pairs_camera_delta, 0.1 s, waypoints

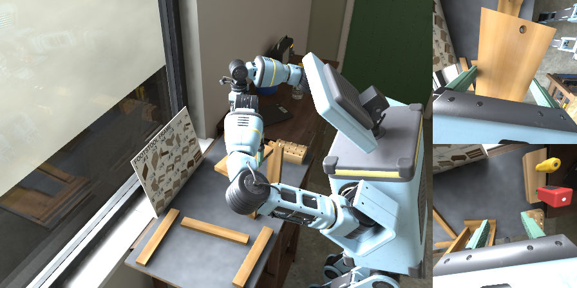R 102 -135 1686, 6 80 60, 44 -56 70, 68. L 98 44 1332, 2 78 62, 79 37 -49, 110. Base. Camera 2078, -4 -78 -62

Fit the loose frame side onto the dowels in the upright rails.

R: position x=+1 y=-2 z=+2 rotation rx=+0.0 ry=+0.0 rz=+0.2 | L: position x=+1 y=-3 z=+2 rotation rx=-0.1 ry=-0.6 rz=-0.3 grip=-10 | base forward=+0 left=-9 turn_left=+0.0
